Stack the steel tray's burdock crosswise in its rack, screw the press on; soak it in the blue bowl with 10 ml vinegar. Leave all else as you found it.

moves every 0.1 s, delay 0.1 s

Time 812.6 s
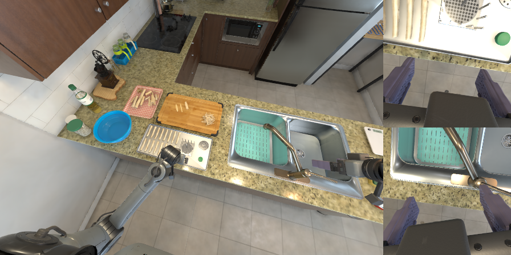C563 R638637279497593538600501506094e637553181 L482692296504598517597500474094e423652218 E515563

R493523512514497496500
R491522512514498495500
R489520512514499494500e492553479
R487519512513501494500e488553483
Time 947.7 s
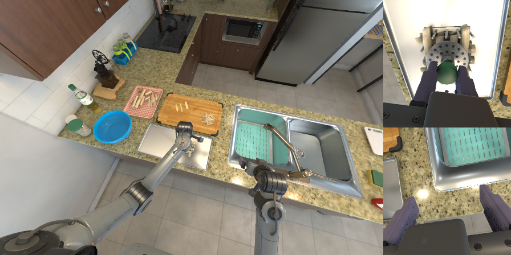C563 R571664290513587548597500475094e552650180 L489699327500600500560500580030e445645251 E515563

L500500500500555500500
L500500500501555500500
L500500500500555499500
L500500500500555499500
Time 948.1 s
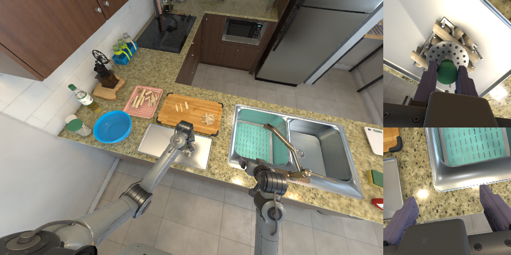C563 R571664290513587548597500475094e552650180 L489700327500600500600500508030e444646249 E515563

L500500500500555500500
L500500500500555500500
L500500500500555499500
L500500500500555499500
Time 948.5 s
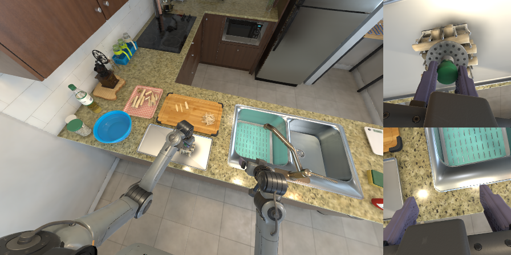C563 R571664290513587548597500475094e552650180 L489700327500600500571500430030e444646249 E515563

L500500500500555500500
L500500500500555500500
L500500500500555500500
L500500500499555500500
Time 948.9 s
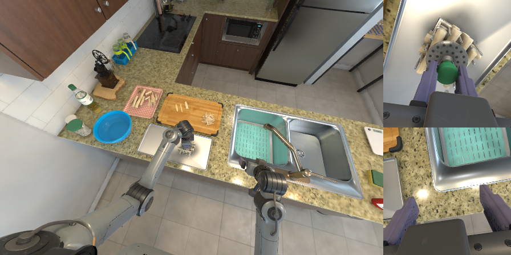C563 R571664290513587548597500475094e552650180 L489700327500600500494500400030e446645251 E515563

L500500500499555500500
L500500500500555500500
L500500500500556500500
L500500500500556500500
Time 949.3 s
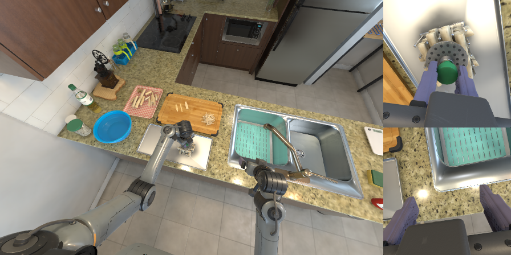C563 R571664290513587548597500475094e552650180 L489700327500600500421500439030e448644254 E515563

L500500500500547500510e503496508
L500500501500508500508
L500500500500466500500
L499500500500448500500
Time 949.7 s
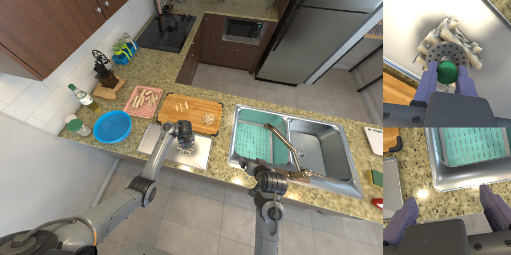C563 R571664290513587548597500475094e552650180 L489700327500600500408500460030e448643256 E515563

L499500500499444500500
L500500500499444500500
L501500500500445500500
L500500500500445500500
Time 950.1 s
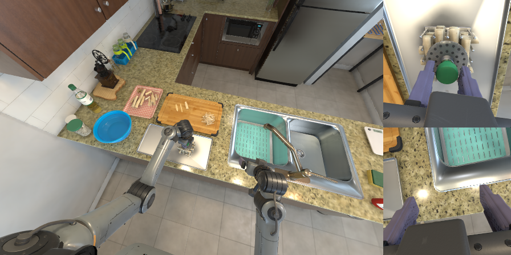C563 R571664290513587548597500475094e552650180 L489699327500600499460500408038e447644253 E515563

L500500500500445500500
L500500500500445501500
L500500500500445501500
L500500500501445500500
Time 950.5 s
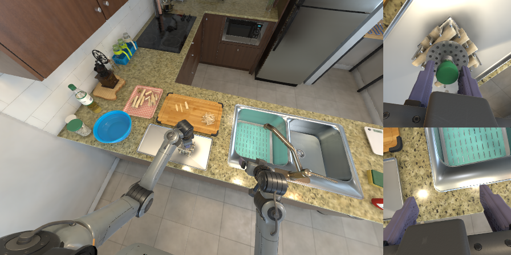C563 R571664290513587548597500475094e552650180 L489700327500600499543499410038e446646250 E515563

L500500500501445500500
L500500500500445500500
L500500500500445500500
L500500500500445500500
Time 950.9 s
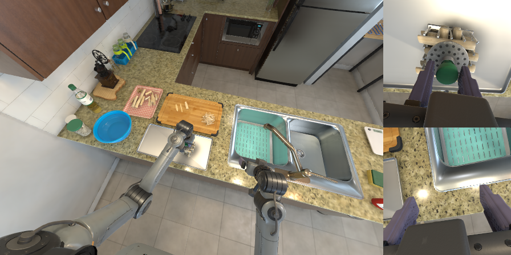C563 R571664290513587548597500475094e552650180 L489699327500600500596500473038e444646249 E515563

L500500500500444500500
L500500500500445500500
L500500500500445500500
L500500500500445500500
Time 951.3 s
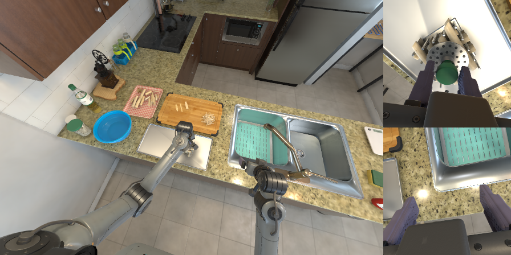C563 R571664290513587548597500475094e552650180 L489700327500600500584500555038e444646250 E515563

L500500500500445500500
L500500500500445500500
L500499500500445500500
L500500500500445500500
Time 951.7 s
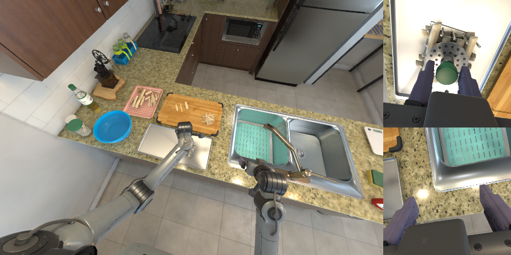C563 R571664290513587548597500475094e552650180 L489699327500600500514500599038e446645253 E515563

L500500500500445500500
L500500500499445500500
L500500500499449500482e506496507
L500500500500468501500
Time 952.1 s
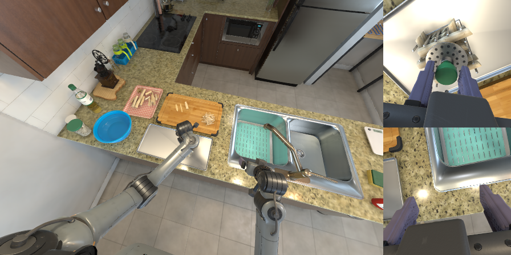C563 R571664290513587548597500474094e552650180 L489699327501600500435501576038e449642257 E515563

hold
L500500501500499500500
hold
hold
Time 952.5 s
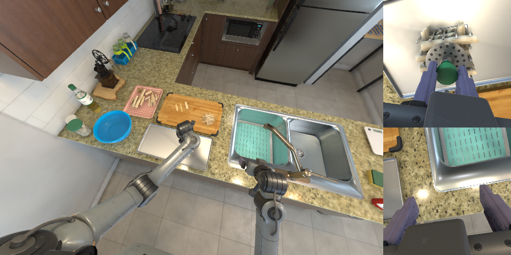C563 R571664290513587548597500475094e552650180 L489699327500600500422500562030e450642258 E515563

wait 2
L500503501
L500506500500504500500
L500507500500522500500
L500507500500541500500
L499507499500550500500
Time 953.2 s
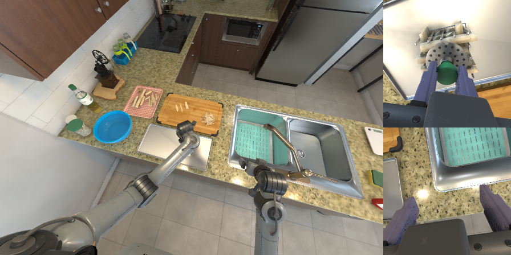C563 R571664290513587548597500475094e552650180 L489700327500600500432500573030e450642257 E515563

L499507499500552500500
L499507499500553500500
L500507499500553500500
L500507499500552500500
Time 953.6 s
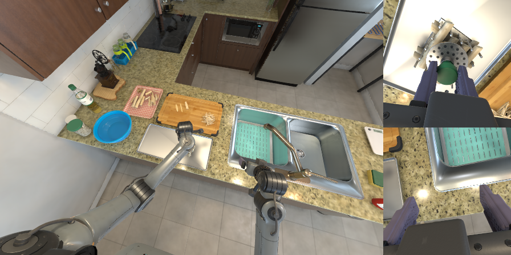C563 R571664290513587548597500475094e552650180 L489700328500600500503500600030e446644253 E515563

L500507498500552500500
L500507498500552500500
L499507498500552500500
L499507498500553500500
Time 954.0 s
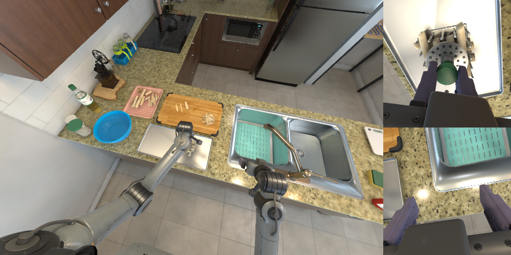C563 R571664290513587548597500475094e552650180 L489700328500600500573500569030e444646251 E515563

L499507498500553500500
L499507498500552500500
L499507498500552500500
L499507498500552500500
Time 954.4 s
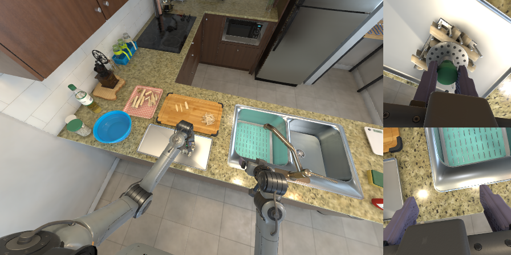C563 R571664290513587548597500475094e552650180 L489700328500600500600500496030e444646249 E515563

L499507498500552500500
L499507497500553500500
L500500499500485500500
L500500499499462500500
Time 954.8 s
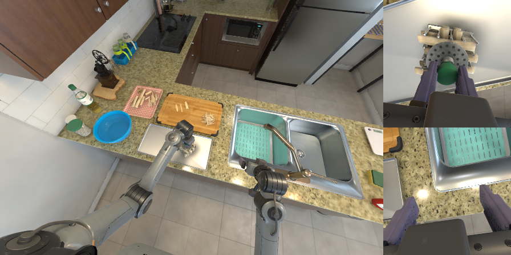C563 R571664290513587548597500475094e552650180 L489700328500600501568500427030e445646249 E515563

hold
hold
hold
L500486500502497499500
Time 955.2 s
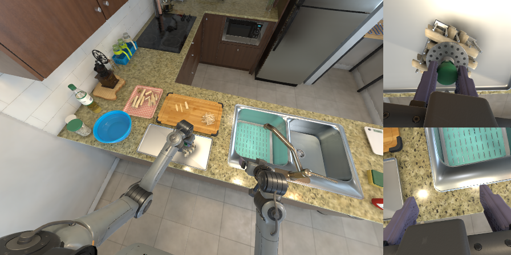C563 R571664290513587548597500475094e552650180 L489700328500600500588500453030e444646249 E515563

L500472501503494499500
L499463505504493499500
L498460508505493498500
L495459509506492498500
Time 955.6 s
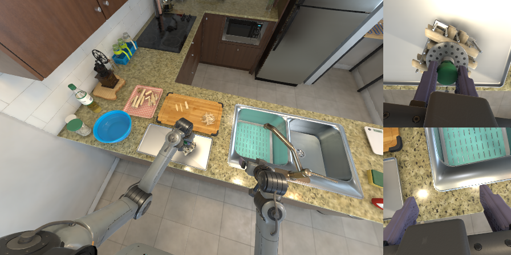C563 R571664290513587548597500475094e552650180 L489690328501600504592501460030e444646248 E515563

L492460511506492498500
L491461514507493497500
L491464513507494497500
L494477508504496498500
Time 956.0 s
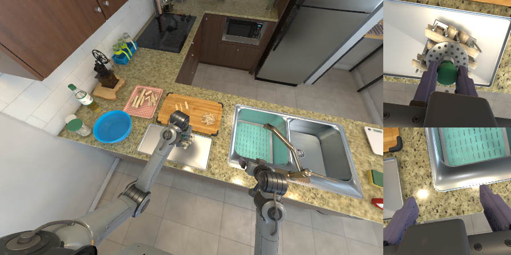C563 R571664290513587548597500475094e552650180 L486674333504599513596500471030e442646250 E515563

hold
hold
hold
hold
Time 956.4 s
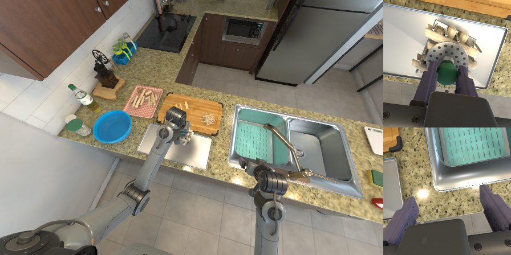C563 R571664290513587548597500475094e552650180 L484668335505599516597500474030e442646251 E515563

hold
L501497501
hold
L501497501501500500500
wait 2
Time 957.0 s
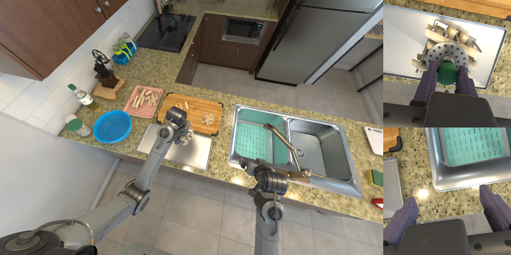C563 R571664290513587548597500475094e552650180 L485668335505598517597500474030e442646251 E515563

hold
B500505501
B500514502
B501524504
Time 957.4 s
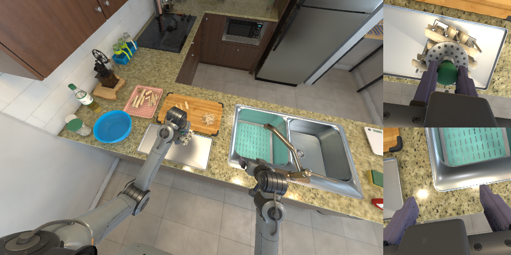C563 R573665285513587548597500474094e555652175 L487670330505598517597500474030e444648247 E515563

B501533506
B501541507
B501548508
B501554509
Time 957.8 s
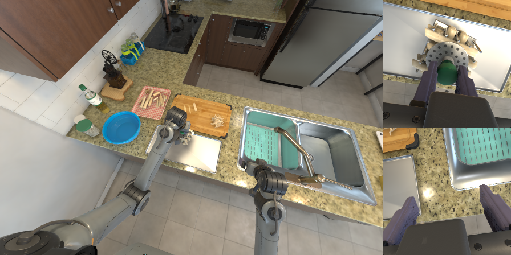C563 R569667288512587548597500475094e553653178 L483671333505599517597500475030e443649249 E515563

L499497501 B501559510
B501564511
B500566512
B500567512
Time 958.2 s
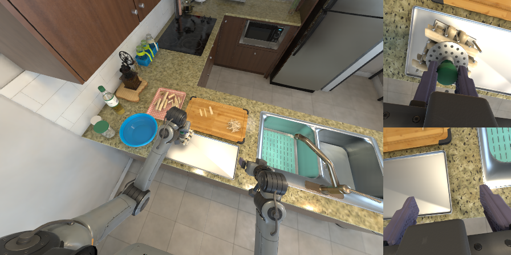C563 R566667287512587548597500475094e551653176 L479672331505598517597500475030e441649246 E515563

B501567511
B501565511
B501561511
B501557510
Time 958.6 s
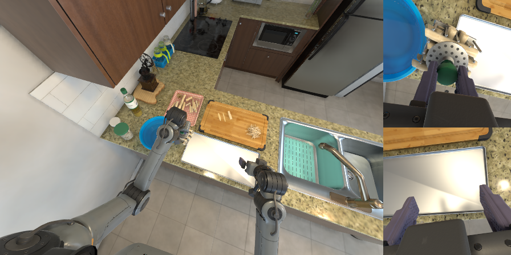C563 R570666289513587548597500474094e554652178 L484670334505598517596500474030e444648250 E515563

B501552509
B501545508
B501537506
B501529505
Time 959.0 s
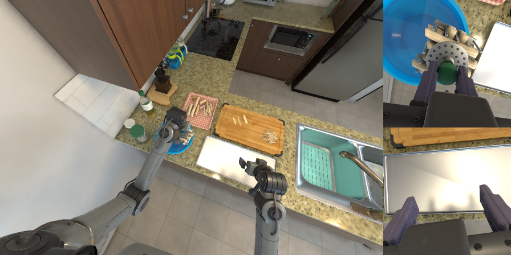C562 R572663288513587548597500474094e555649178 L486668334505598517597500474030e445645249 E515563

B500520504
B500510502
hold
hold
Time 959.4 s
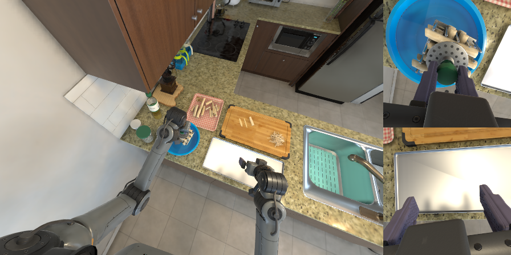C563 R576665285513587548597500474094e557651175 L490670330504599517597500474030e447648246 E515563

hold
hold
hold
hold
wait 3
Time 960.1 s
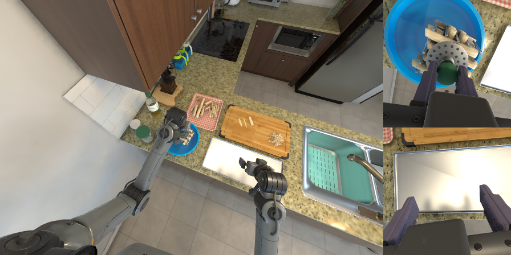C563 R572666283513587548597500474094e553652173 L486671328505598517597500474030e443648245 E515563

hold
Le506500497
L499498502500500500500
L491505510498500500500
L483511518496500501500
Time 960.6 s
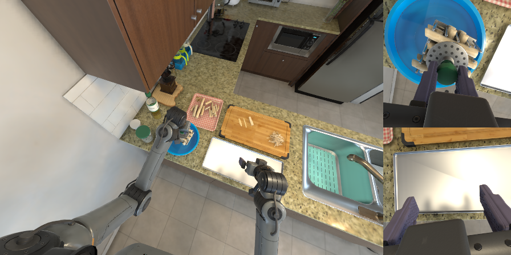C563 R573666282513587548597500474094e553652173 L486671329504599516596500474030e445648244 E515563

L485517515495500502500
L493522507496500501500
L498525502496500501500
L499525499496500501500
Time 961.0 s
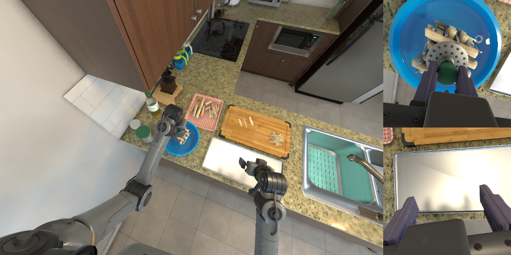C563 R572666282513587548597500474094e553652173 L481683334502600508596500474030e445647248 E515563

L500524500497500501500
L499525499497500501500
L499525499496500501500
L500523500496500501500
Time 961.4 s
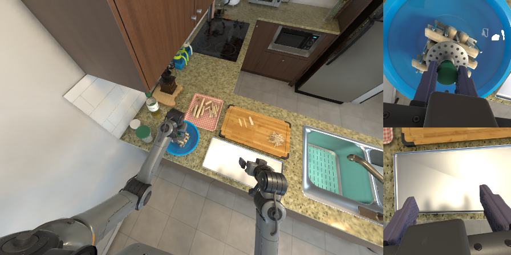C563 R572666283513587548597500474094e553652173 L480694333501600503596500474030e445647248 E515563

L500513500
hold
hold
hold
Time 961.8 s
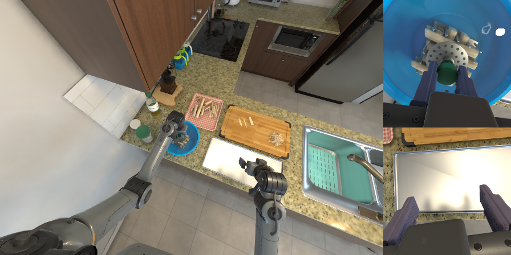C563 R572666283513587548597500474094e553652173 L480699333500600500596500474030e445646250 E515563

hold
L500500500
L500502500
L500502500
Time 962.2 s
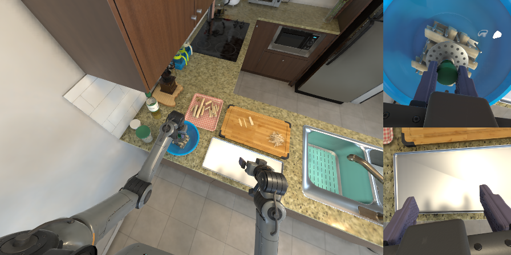C563 R572666283513587548597500474094e553652173 L480699333500600500596500474030e445646250 E515563

L500501501
L500502501
L500504500
L500504500
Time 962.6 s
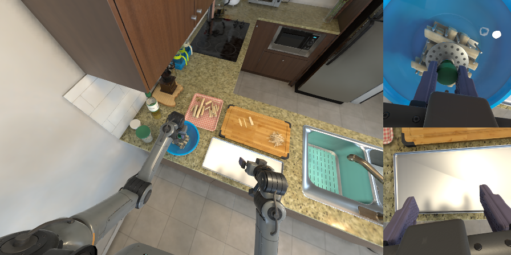C563 R572666283513587548597500474094e553652173 L480701333500600501596500474030e445646250 E515563

L500503500
L500498500
hold
hold
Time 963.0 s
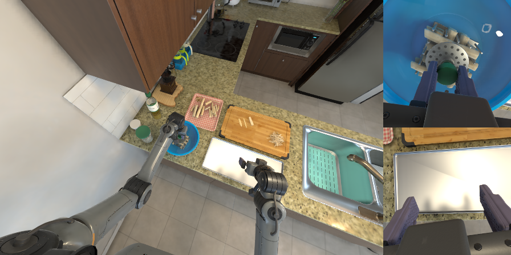C563 R572666283513587548597500474094e553652173 L480702333500600500596500474030e445646250 E515563

hold
hold
hold
L500500501500500500515
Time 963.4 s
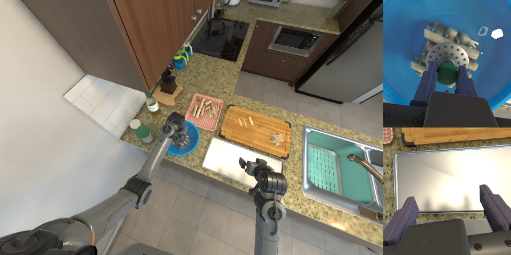C563 R572666283513587548597500474094e553652173 L480702333500600500596500474030e445646250 E515563

hold
hold
hold
hold
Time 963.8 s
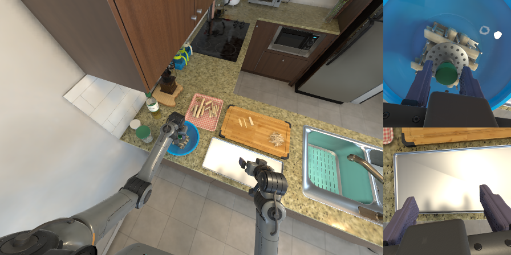C563 R572666283513587548597500474094e553652173 L481702333500600500596500474045e445646250 E515563

hold
L500498500500500500525
L499485502506500499500
L497472506513499497529
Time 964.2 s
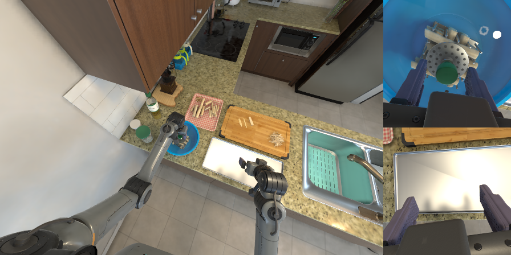C563 R572666283513587548597500474094e553652173 L481701333501600502596500474066e445646250 E515563

L484475515518495497500
L471485526521491499500
L462493531522489500500
L460497532522488499500
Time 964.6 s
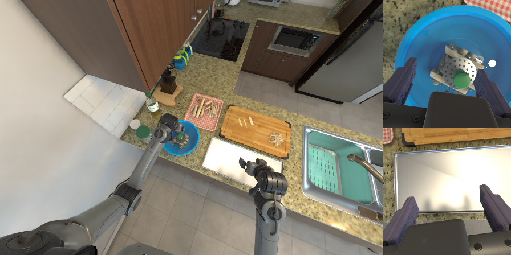C563 R572666283513587548597500474094e553652173 L469691344501594534599504486088e430649244 E515563

L459497532522488499500
L459496532522488500500
L459496531521489500500
L458497530521489500500
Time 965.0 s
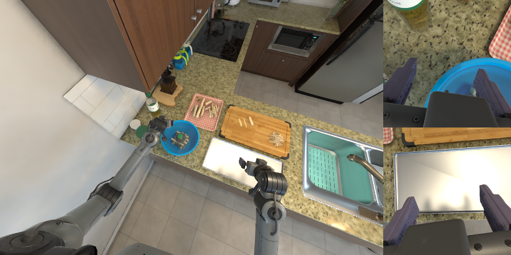C563 R572666283513587548597500474094e553652173 L453690356494580559600505504088e416648244 E515563

L458496530522488499500
L460495529521488500500
L474497518513493500500
L491499506505498500500
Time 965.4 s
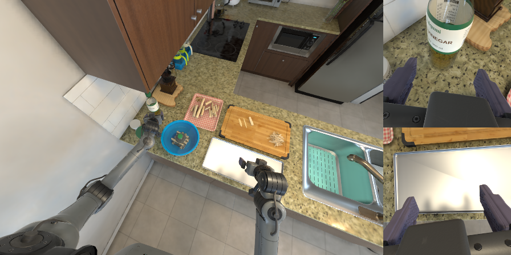C563 R572666283513587548597500474094e553652173 L436688369482559579598501521088e407645246 E515563

hold
hold
hold
hold
L501501500
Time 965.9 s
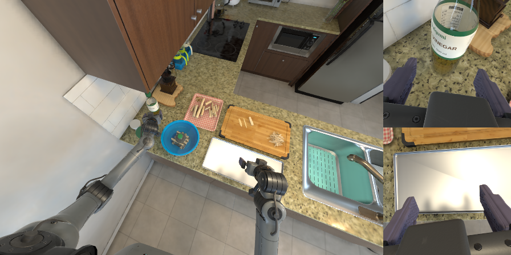C563 R572666283513587548597500474094e553652173 L435688369482557580598500522088e406645246 E515563

L501501499
hold
hold
hold
L497506517
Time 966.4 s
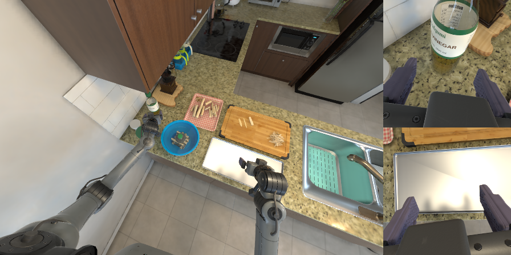C563 R572666283513587548597500474094e553652173 L435689369482557580598500522088e406645246 E515563

L494511533
L494508536
L494506531
L493505529
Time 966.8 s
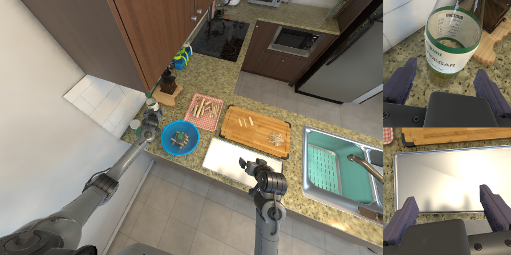C563 R572666283513587548597500474094e553652173 L433692380482557580598500522088e412643254 E515563

L493503528
L496502516
L500501504
L500501499
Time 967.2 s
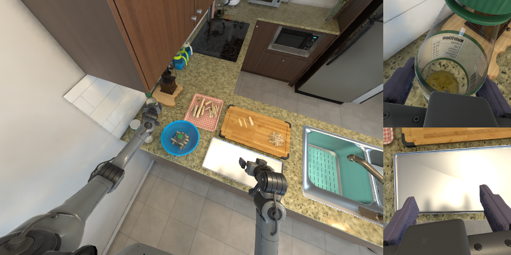C563 R572666283513587548597500474094e553652173 L431693391482557580598500522088e417639263 E515563

L500500500500500500495
hold
hold
hold
hold
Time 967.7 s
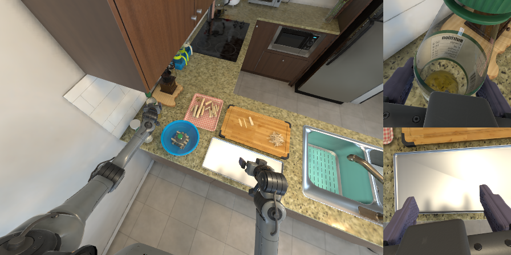C563 R572666283513587548597500474094e553652173 L431694391482557580598500522088e417639263 E515563

L500500500500500500495
hold
L500500500500500500495
hold
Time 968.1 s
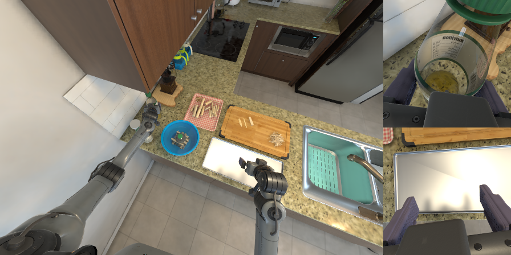C563 R572666283513587548597500474094e553652173 L431694391482557580598500522078e417639263 E515563

L500500500500500500495
hold
L500500500500500500495
hold
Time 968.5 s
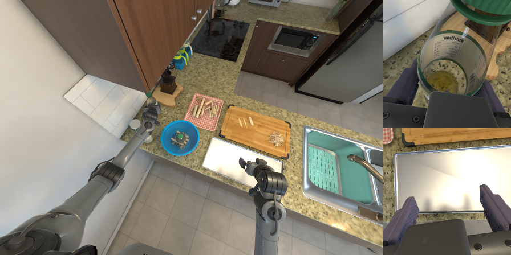C563 R572666283513587548597500474094e553652173 L431694391482557580598500522073e417639263 E515563

L500500500499500500495
hold
L500500500500500500505
hold
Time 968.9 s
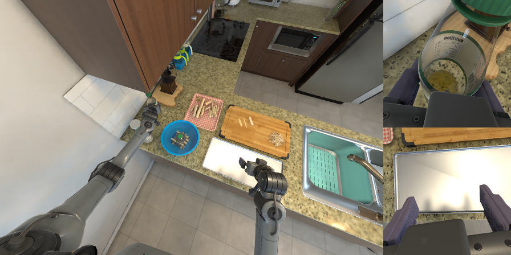C563 R572666283513587548597500474094e553652173 L431694391482558580598500522071e417639263 E515563

hold
hold
R494493503502507504460 L501480497
R487485506504514508460 L502460493
